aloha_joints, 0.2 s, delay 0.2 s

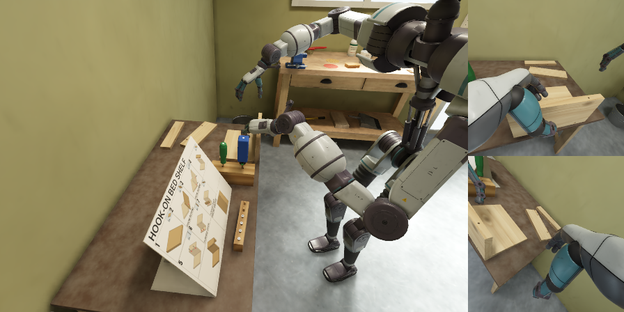R joints 106 106 -109 120 69 -37 18, 469 -578 166, 0 0 -100, 100 7 0, 100, tips 21 -2 153, 29 118 155, 6 119 154. L joints 46 14 -58 113 26 -63 62, 519 -264 119, -19 -59 -79, -94 33 -1, 70, tips 21 -13 153, 30 -103 155, 6 -103 154. Torso joints 522. Base. Camera 854 621 727, -19 -76 -62, -97 23 1
[0.800, 0.247, -1.009, 1.970, 0.453, -1.095, 1.087, 0.59, 0.021, -0.013, 0.153, 0.030, -0.103, 0.155, 0.006, -0.103, 0.154, 1.847, 1.853, -1.896, 2.090, 1.199, -0.646, 0.315, 0.84, 0.021, -0.002, 0.153, 0.029, 0.118, 0.155, 0.006, 0.119, 0.154, 0.522, 0.000, 0.000, 0.000]

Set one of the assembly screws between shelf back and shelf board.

[0.808, 0.244, -1.004, 1.982, 0.459, -1.114, 1.091, 0.59, 0.021, -0.013, 0.153, 0.030, -0.103, 0.155, 0.006, -0.103, 0.154, 1.847, 1.853, -1.896, 2.090, 1.199, -0.646, 0.315, 0.84, 0.021, -0.002, 0.153, 0.029, 0.118, 0.155, 0.006, 0.118, 0.155, 0.522, 0.000, 0.000, 0.000]
